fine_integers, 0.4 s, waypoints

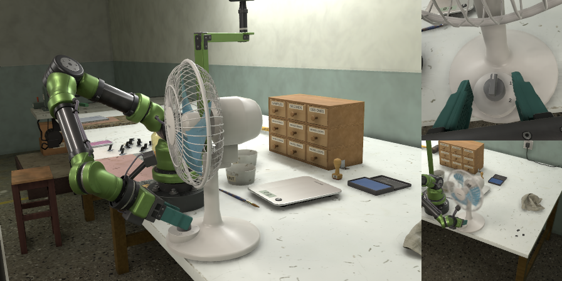R 156 -224 826, 43 71 -56, 85 -52 0, 54. Camera 659 -942 1183, -49 85 -21, 87 49 -4
15563,-22416,82640,-21181,-11881,-11242,5400

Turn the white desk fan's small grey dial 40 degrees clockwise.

16338,-21529,81732,-21202,-11873,-11247,4400
